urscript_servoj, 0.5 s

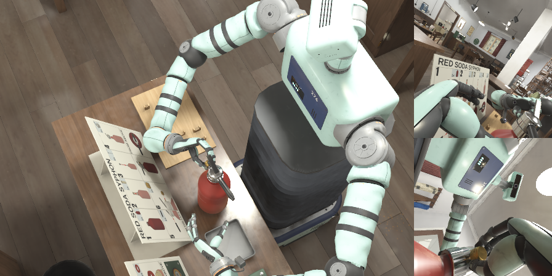R joints 49 29 -59 70 -36 102 -4, 391 15 257, -13 99 0, -61 -8 79, 14, tips 12 26 104, 18 54 105, 4 52 104. L joints 67 65 -89 79 -11 72 123, 462 167 258, -59 -79 -17, -80 60 0, 78, tips 12 6 104, 18 -85 105, 3 -84 106. Torso joints 294. Base. Camera 661 491 1677, -19 -35 -91, -90 44 2
servoj([0.8531, 0.5124, -1.0331, 1.2229, -0.6347, 1.7872, -0.0746]) # right
rq_move(211) # right
set_thumb([0.012, 0.026, 0.104]) # right
set_index([0.018, 0.054, 0.105]) # right
set_middle([0.004, 0.052, 0.104]) # right
servoj([1.1705, 1.1291, -1.5491, 1.3788, -0.1853, 1.2611, 2.1450]) # left
rq_move(7) # left
set_thumb([0.012, 0.006, 0.104]) # left
set_index([0.018, -0.085, 0.105]) # left
set_middle([0.003, -0.084, 0.106]) # left
set_torso([0.294])
set_base([0.000, 0.000, 0.0000])

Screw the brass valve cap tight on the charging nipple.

servoj([0.6359, 0.6508, -1.0641, 1.6054, 0.0953, 1.0420, 0.7473]) # right
rq_move(255) # right
set_thumb([0.017, 0.046, 0.096]) # right
set_index([0.017, 0.040, 0.100]) # right
set_middle([0.004, 0.048, 0.103]) # right
servoj([1.1699, 1.1278, -1.5491, 1.3772, -0.1854, 1.2620, 2.1443]) # left
rq_move(8) # left
set_index([0.018, -0.084, 0.105]) # left
set_base([0.000, 0.000, 0.0002])
